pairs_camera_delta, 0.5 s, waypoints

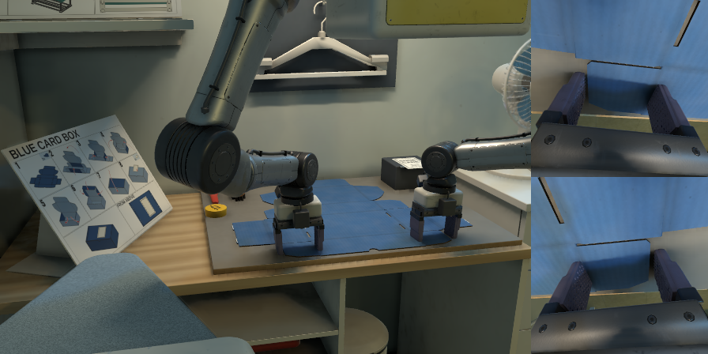R 385 127 1135, -2 96 28, 97 -5 23, 77. L 73 148 1083, 5 96 29, 99 -9 11, 76. Base. Camera 479, -2 -96 -28

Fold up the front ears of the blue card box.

R: position x=-9 y=-16 z=-8 rotation rx=+8.4 ry=-0.3 rz=+5.6 grip=-1 | L: position x=+9 y=-16 z=-5 rotation rx=+9.8 ry=-0.3 rz=-2.4 grip=-1 | base forward=+0 left=+0 turn_left=+0.0
